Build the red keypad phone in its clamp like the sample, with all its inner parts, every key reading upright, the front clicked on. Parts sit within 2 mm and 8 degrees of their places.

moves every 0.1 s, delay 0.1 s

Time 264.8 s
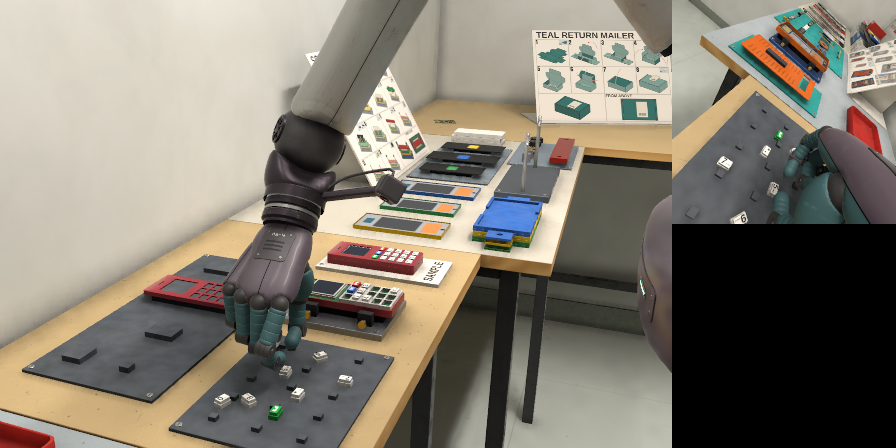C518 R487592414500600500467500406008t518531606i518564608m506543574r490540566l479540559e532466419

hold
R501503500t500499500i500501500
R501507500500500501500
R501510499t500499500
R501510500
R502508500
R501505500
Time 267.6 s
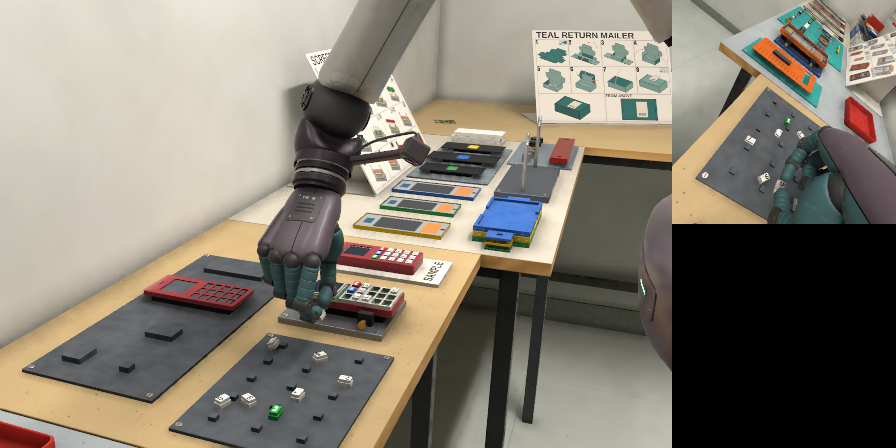C518 R497586429504600502464504407001t518534606i519557608m506544566r490541558l479540553e537461421

R540498559502503495500
R532501547502502495500m500501498r499501498
R523504532502502496500
R514506519r500501499l500501499
hold
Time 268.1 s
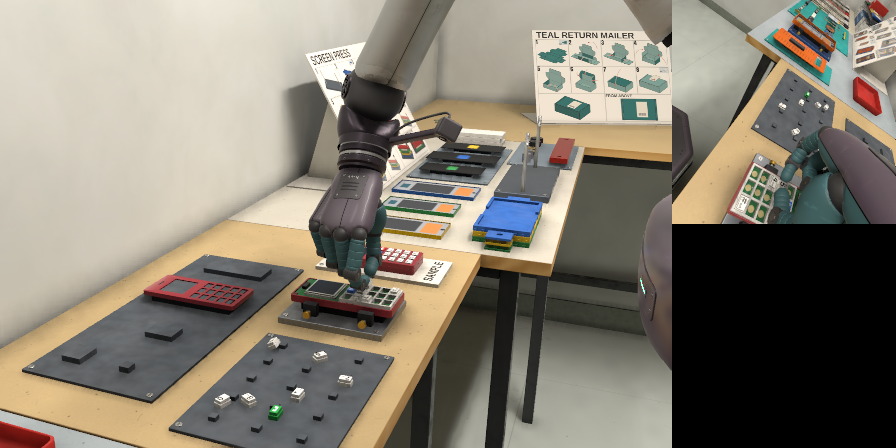C518 R509586449510599504461508408002t518534606i519557608m506545563r490542556l478541552e540462429

hold
hold
hold
hold
R501502499
R501505499
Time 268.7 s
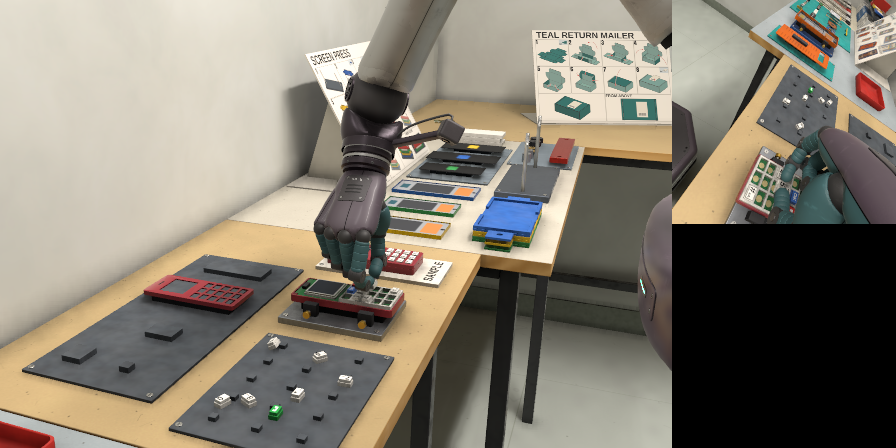C518 R510587451511599505461509408002t518534606i519557608m506545563r490542556l478542551e539463430

R501506499
R501506499
R500504499
R499503499499500501500
R500502500497500506500
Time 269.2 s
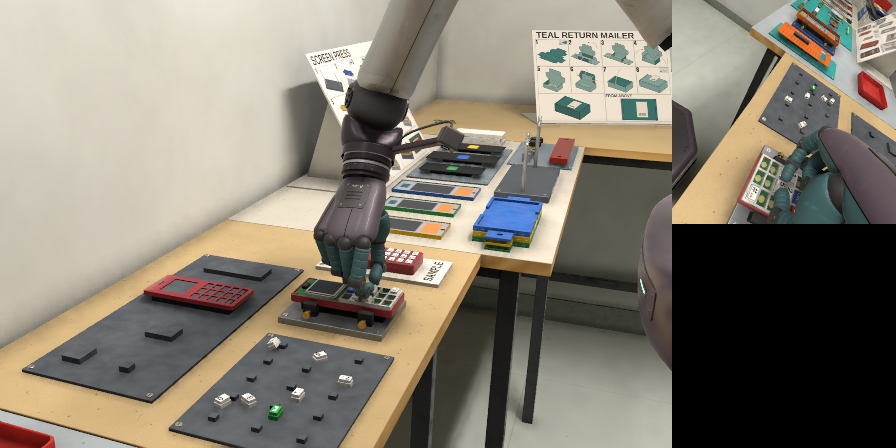C518 R510589450511599505461509408002t518534606i519557608m506545563r490542556l478542551e538464430

R502502501495500511500
R504501501495500512500e514500520
Re510500514
hold
hold
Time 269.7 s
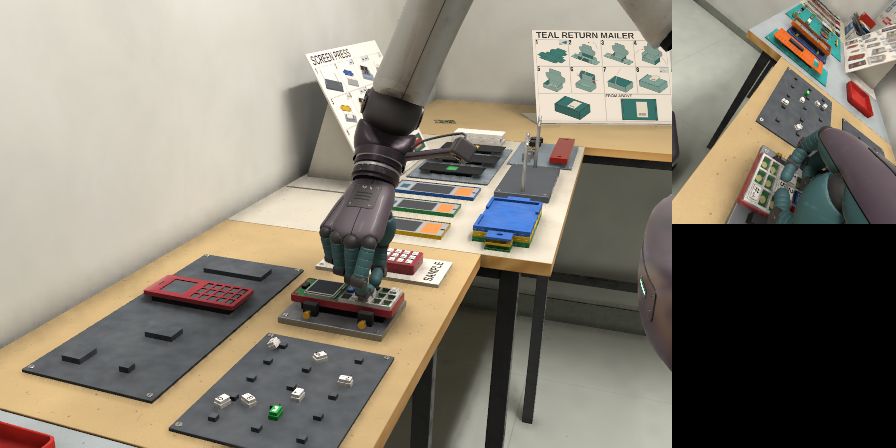C518 R510589450500600500461500408002t518534606i519557608m506545563r490542556l478542551e541464435

hold
hold
hold
hold
Rt500502499i500497498
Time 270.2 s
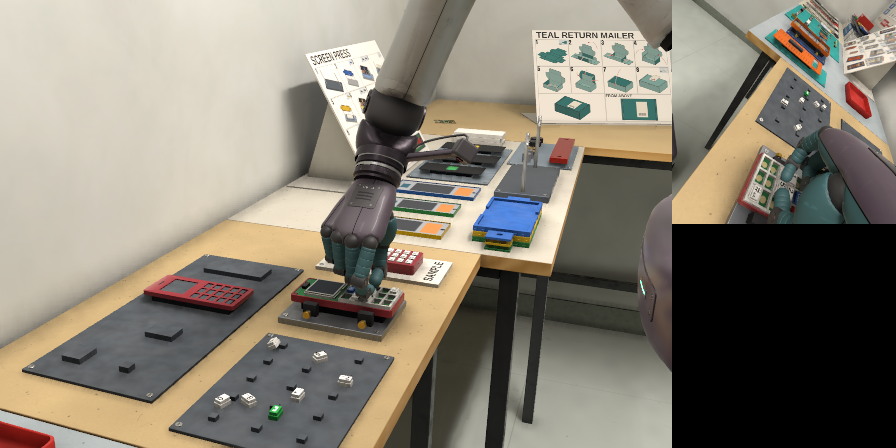C518 R510589450500600500460500408002t518534606i519557608m506545563r490542556l478542551e542464436

Rt501500500i500499500
Rt500498500i500502500
Rt500495501i500505500
Rt500496500
Rt500499500
